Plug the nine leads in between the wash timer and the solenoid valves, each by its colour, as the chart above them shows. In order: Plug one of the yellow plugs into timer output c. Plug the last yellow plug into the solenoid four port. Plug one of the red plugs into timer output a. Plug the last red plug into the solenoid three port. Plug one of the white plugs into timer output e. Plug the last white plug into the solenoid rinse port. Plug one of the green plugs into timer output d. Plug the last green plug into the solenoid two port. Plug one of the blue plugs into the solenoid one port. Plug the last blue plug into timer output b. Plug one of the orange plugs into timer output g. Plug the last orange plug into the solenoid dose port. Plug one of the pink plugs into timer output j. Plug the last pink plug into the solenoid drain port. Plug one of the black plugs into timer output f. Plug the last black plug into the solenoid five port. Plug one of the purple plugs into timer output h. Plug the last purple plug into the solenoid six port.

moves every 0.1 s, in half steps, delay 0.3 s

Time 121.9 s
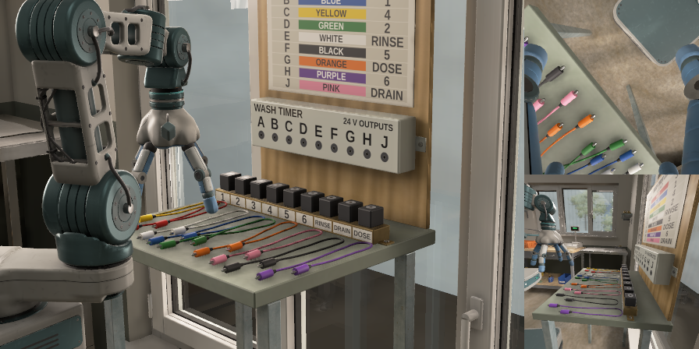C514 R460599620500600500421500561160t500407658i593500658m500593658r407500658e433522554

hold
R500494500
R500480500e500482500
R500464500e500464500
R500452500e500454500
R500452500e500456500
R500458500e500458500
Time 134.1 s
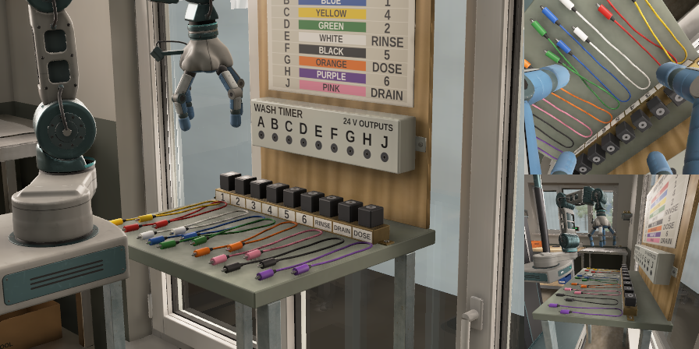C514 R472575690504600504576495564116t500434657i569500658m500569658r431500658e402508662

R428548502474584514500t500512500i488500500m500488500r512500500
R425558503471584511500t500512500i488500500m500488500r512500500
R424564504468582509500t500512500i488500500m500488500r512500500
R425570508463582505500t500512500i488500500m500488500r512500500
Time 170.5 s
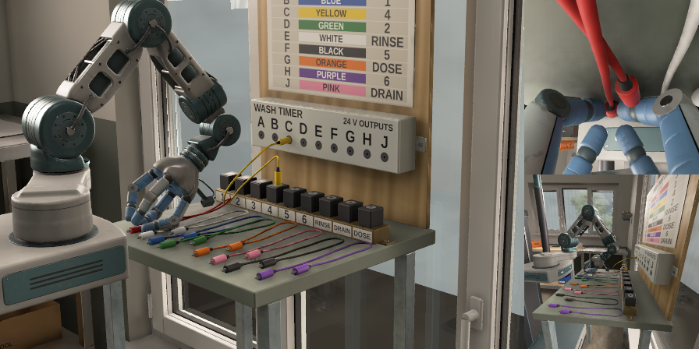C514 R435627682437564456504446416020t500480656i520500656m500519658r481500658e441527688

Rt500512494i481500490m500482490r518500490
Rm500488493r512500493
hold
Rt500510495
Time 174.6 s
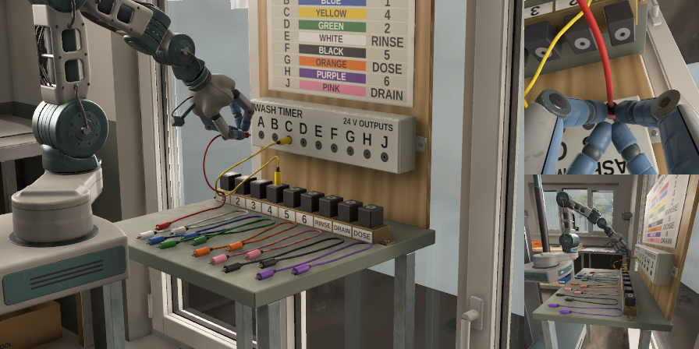C514 R487589735551571548503442581009t500482655i518500655m500509652r490500653e406508662

R509502508t500506497i490500494m500495497r505500497
Rt500503499i495500498m500501500r499500500
hold
Rt500503499m500499500r501500500
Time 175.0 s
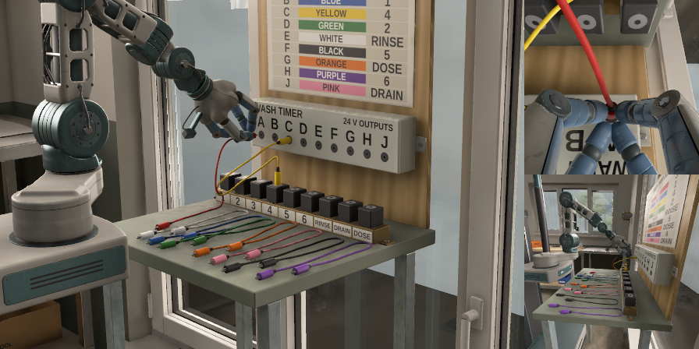C514 R490591739556565552486446583009t500482655i518500655m500509652r490500653e410508665

hold
hold
R501500501t500505498i491500496m500496498r504500498
R503500503t500506497i490500495r505500497
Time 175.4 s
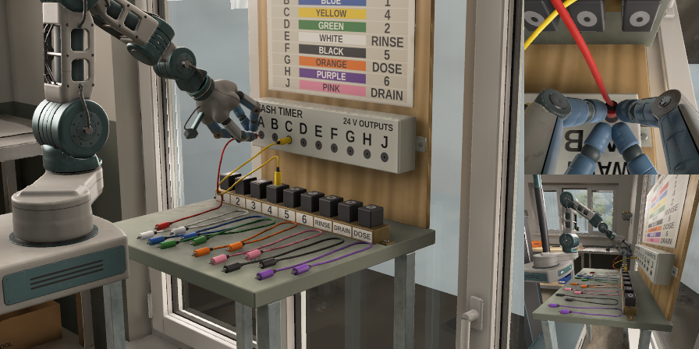C514 R490591740556565552485446583012t500481656i519500656m500511653r488500654e411508666

R506500505i490500495m500495497r505500497
R506500505
R506500505m500495498
R504500504
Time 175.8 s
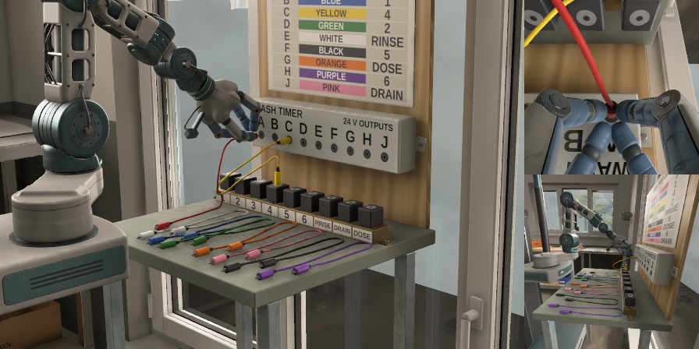C514 R491591740556565552486446583011t500481656i518500656m500511653r489500653e411508666

R503500503
R504498501
R504498501
R503500503
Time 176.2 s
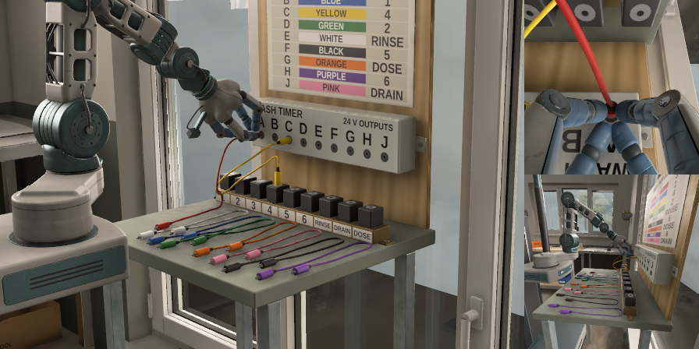C514 R492591742556565552486446583010t500481656i518500656m500510653r489500653e412508667

R503500503
hold
Rt500508497i487500494m500493496r508500496
R503500503t500510495i484500492m500490494r510500494
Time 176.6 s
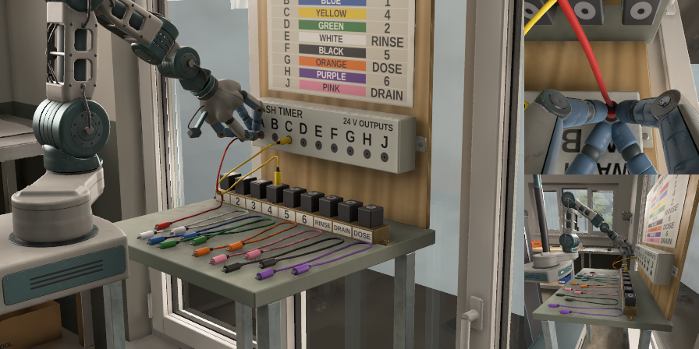C514 R492591742556565552486446583010t500481656i518500656m500510653r489500653e413508667

Rt500512494i482500490m500487492r513500492
Rt500513493i479500488m500485491r515500491
Rt500515492i477500486m500483489r517500489
Ri476500485m500482488r518500488
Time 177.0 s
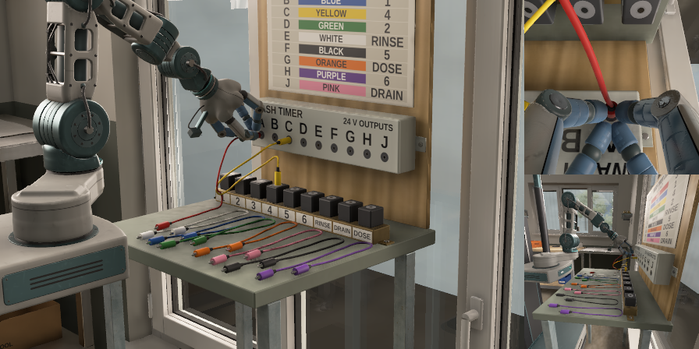C514 R492591742556565552486446583009t500482655i518500655m500510653r490500653e413508667

R506500503t500515492
R509500505
R510500507
R510500509
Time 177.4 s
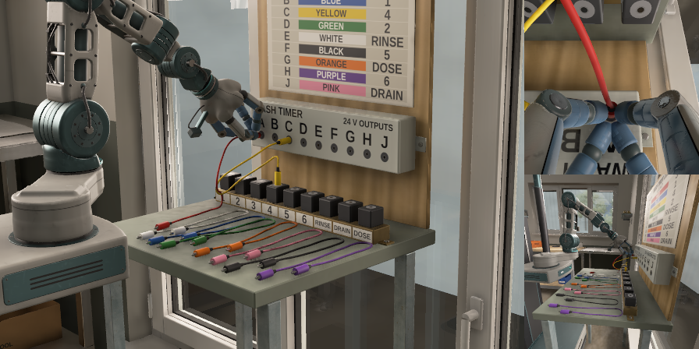C514 R492591742556565552486446583007t500482655i517500655m500509653r491500653e413508667

R512500511
R515500511
hold
hold
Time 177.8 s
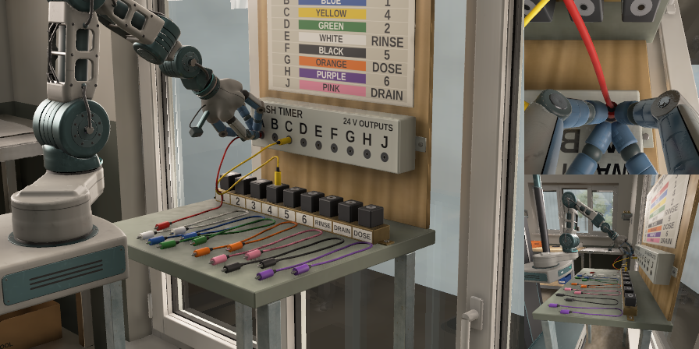C514 R493591743556565551486447583007t500482655i517500655m500509653r491500653e414508668

hold
R501500501500500500500
hold
hold
hold
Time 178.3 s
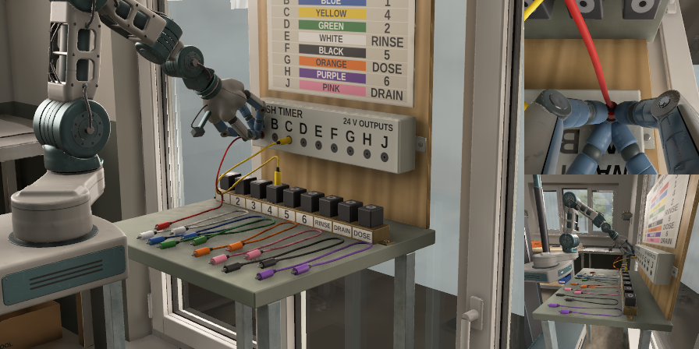C514 R494591743556565551486447583007t500482655i517500655m500509653r491500653e414508669

R500500500500500500500
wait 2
Rm500483488r517500488
R501500501i477500487m500485489r516500489
R504498504501500499500t500510496i484500492m500493494r508500494
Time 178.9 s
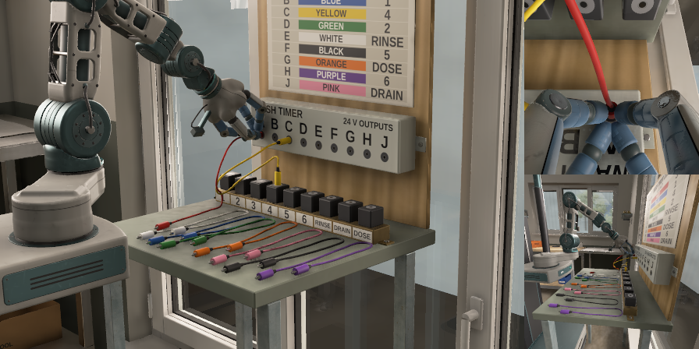C514 R494591743555566551486447584007t500482655i517500655m500509653r491500653e414508668

R507496504504500498500t500501500i497500499m500507501r494500501
R506496503t500495502i505500502m500516505r485500505
R500492500t500495502i506500502m500515505r485500505
R490486491500502500500t500496502i506500502
R482476481500504503500t500498501m500509504r491500504
R474472469502510513500t500499500i501500500
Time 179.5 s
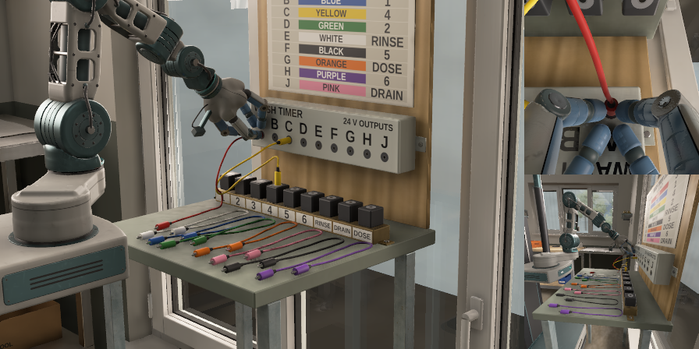C514 R494591743556565552486446583018t500479657i519500656m500516654r484500654e415508668

R467472459506520524500t500501500m500500501r500500501
R465480452508534539500i499500500r502500500
R468490449509548553500m500498499r502500499
R470498446507560560500
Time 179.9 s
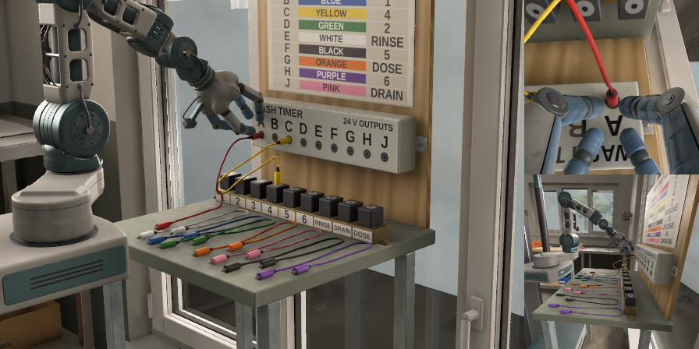C514 R489585737554568549497443582031t500476658i524500657m500526658r474500658e406508662

R470504446505566561500m500498499r501500499
R467510447500570557500m500499500r501500500
R467514447499572552500
R464518444494576548500
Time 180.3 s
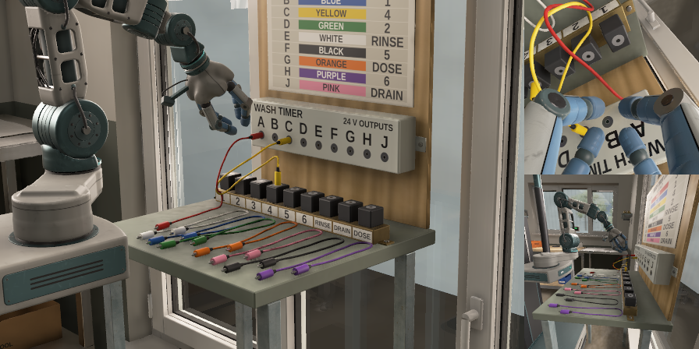C514 R483584727542583537543446572028t500477658i523500657m500524657r476500657e403508659

R463524443490578547500
R457532443487580542500
R457538443482580538500
R452540443476580532500
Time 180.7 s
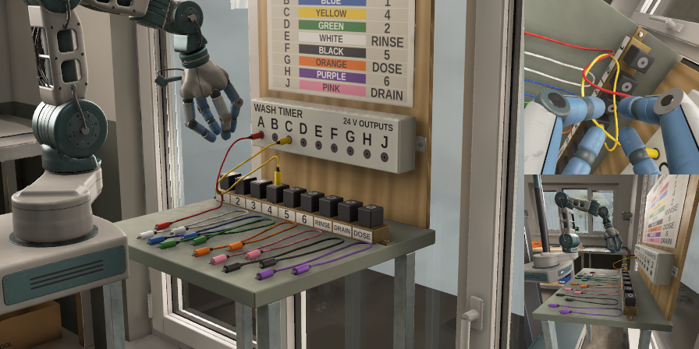C514 R474588714521597515592475531027t500477658i523500657m500523657r477500658e405508661

R452544446472580528500
R452546449469582523500
R455548451464580519500
R457550456460578515500
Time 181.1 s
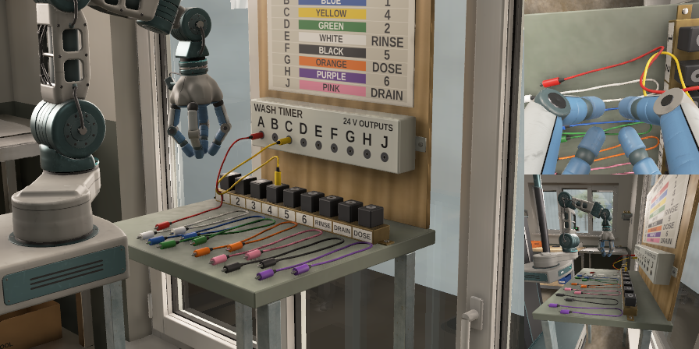C514 R465595703503600497598497483027t500477658i523500657m500523657r477500658e408508664

R458552460458576511500
R460552464454576507500
R463550469450572501500
R471546479450564498500
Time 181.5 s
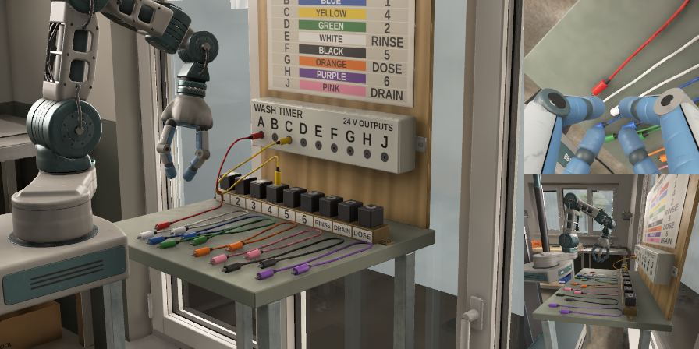C514 R453607691479594473568494427027t500477658i523500657m500523657r477500658e417510673

R478540486455554497500
R487530491466538496500
R491518495479524497500
R494508497490510499500
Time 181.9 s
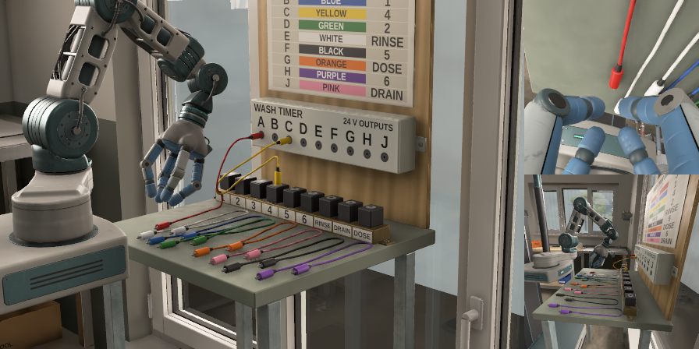C514 R446616686462581456528465411027t500477658i523500657m500523657r477500658e427517684

hold
R500500500500500500500
hold
hold
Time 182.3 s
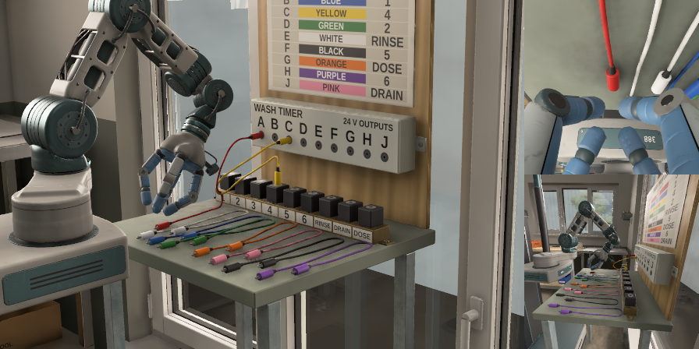C514 R445619685457577452518455413027t500477658i523500657m500523657r477500658e430519687

R503504503499498501500
R506512505493496505500
R508522510486494509500
R511532512482492514500
R511532512484494512500
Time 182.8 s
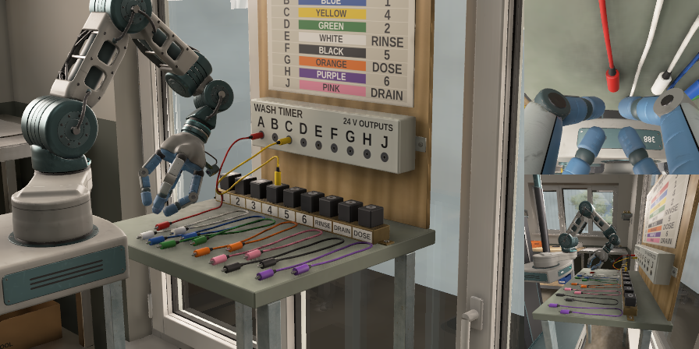C514 R445619685457576451519454413027t500477658i523500657m500523657r477500658e431520688

R507530507489496509500
R503522503
R501514501
R501510501t500498500
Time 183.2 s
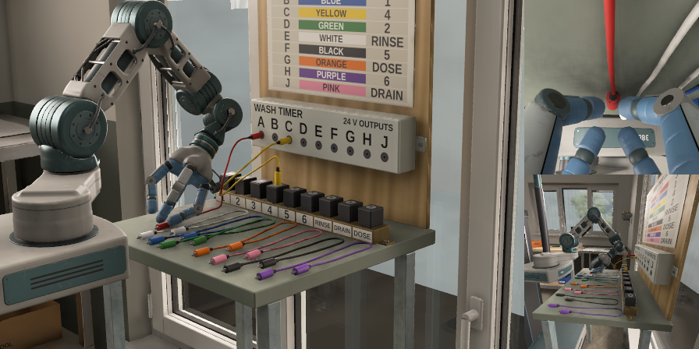C514 R447625687454566441527447420027t500477658i523500657m500523657r477500658e439528697

Ri502500501
Rt500496501i503500501
Ri504500502
R501506501500500500500t500495502i505500502
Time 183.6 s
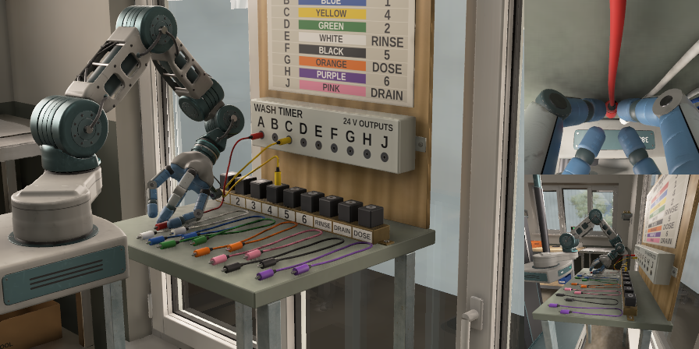C514 R447627688453564440528446421024t500480656i520500656m500523657r477500658e441531700

Rt500494502
Ri506500503
Rt500495502i500500502m500495500r505500500
Rt500497502i498500502
Ri497500501m500495500r505500500
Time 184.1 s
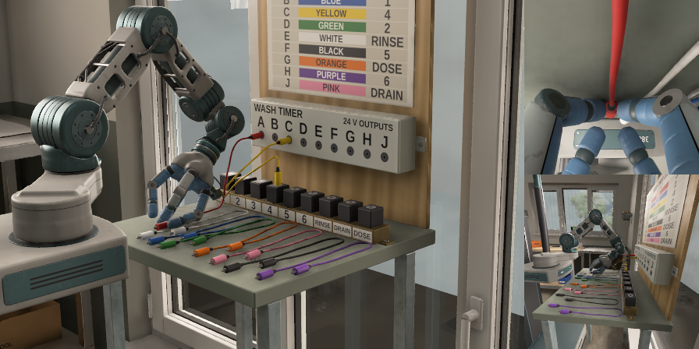C514 R447627688453564439528446421024t500480656i520500656m500523657r477500658e442531700

Rt500498501i501500500m500499500r501500500
Rt500503499i492500496m500492496r509500496
Rt500509496i484500491m500484491r516500491
R501506499t500512494i479500488m500480488r520500488
Rm500486491r514500491
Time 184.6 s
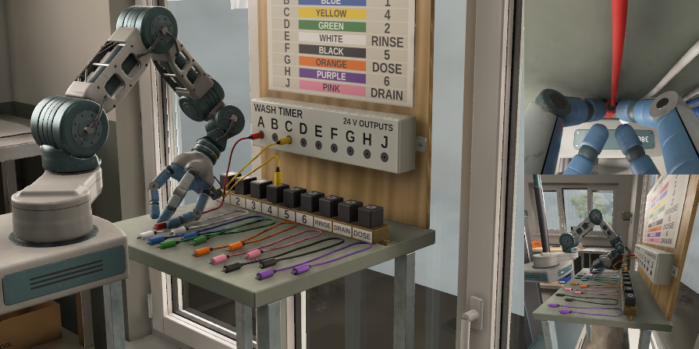C514 R447627688453564439528446421019t500480656i519500657m500518657r482500657e442531700

Rm500488493r512500493
hold
hold
R501500499
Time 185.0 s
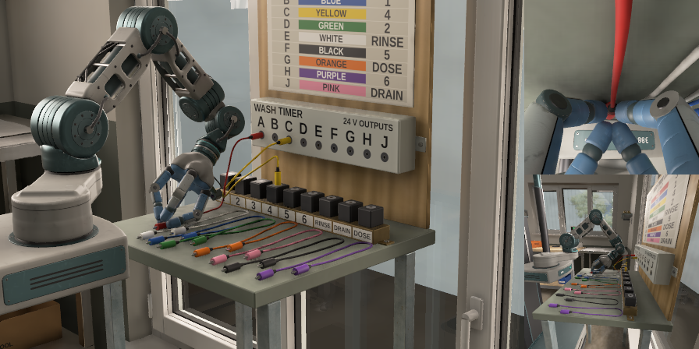C514 R447627688453564440528446421009t500482655i517500656m500510653r491500653e442531700

R501496499
R501486499503500497500
R500474500505500494500t500506497i487500493m500495497r505500497
R504462501512500489500t500502499i492500497m500500501r499500500
R510454504520500483500m500499500
R516448506533500476500m500499499r501500499
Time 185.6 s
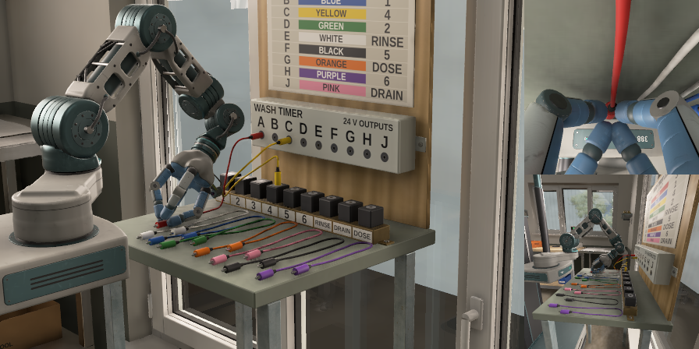C514 R448626688454566440527447420009t500481655i517500656m500510653r491500653e441530699

R522446509541500469500
R532446512545500465500
R542450519548500462500
R550452526550500459500
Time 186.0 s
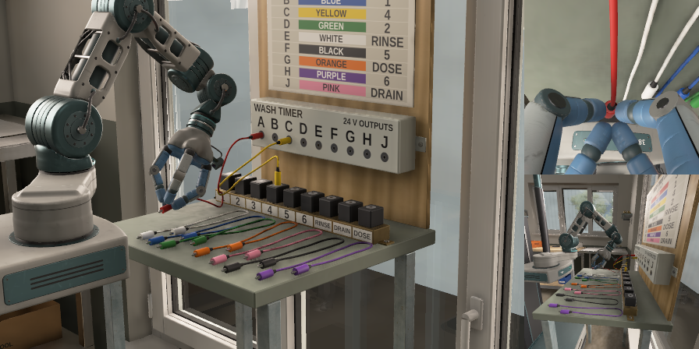C514 R450616689464581454521459411013t500480656i518500657m500511654r489500654e431520689

R557454530553500459500
R564462533553500459500t500505498i491500495m500497499r503500499
R570470536553500459500t500507497i489500494m500495497r505500497
R574484540553500459500t500508496i486500493m500493496r507500496
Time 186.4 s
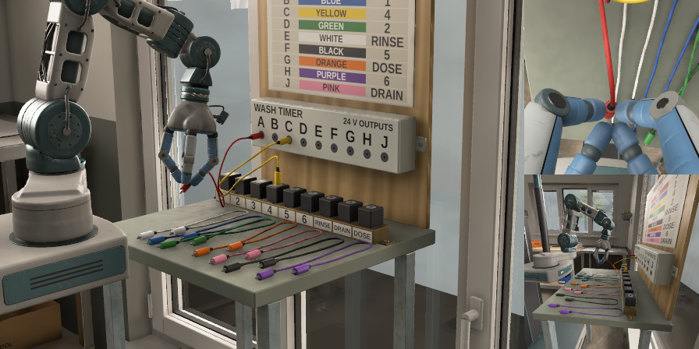C514 R460606695490599487513488402013t500480656i518500657m500512654r489500653e414510672

R577496543553500459500t500509496i485500492m500491495r509500495
R576510544549500463500t500511495i483500490m500489494r511500494
R573520541542500468500t500512494i481500489m500488493r512500493
R564526536530500476500
